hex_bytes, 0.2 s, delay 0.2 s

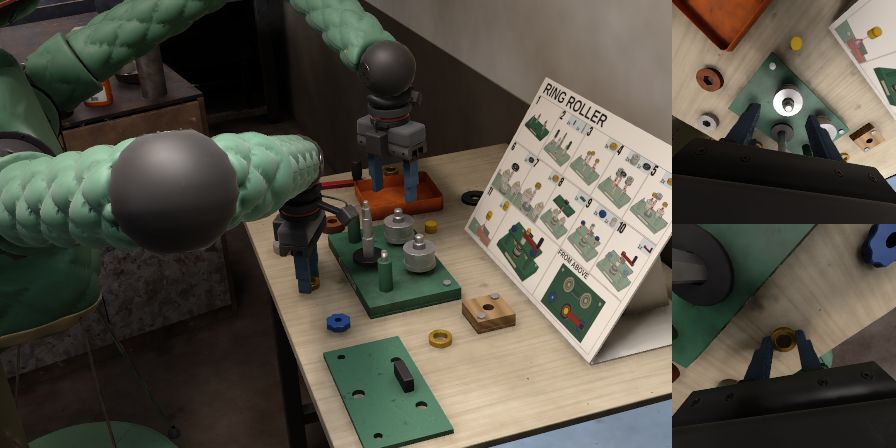R -99 686 1128, 0 100 0, -25 0 -97, 32. L 53 578 1222, 0 100 0, 71 0 -71, 63. Camera 700, -4 46 89, 100 8 0

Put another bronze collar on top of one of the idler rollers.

800800800800800800FFF7D65E97FF7F893E7FE758
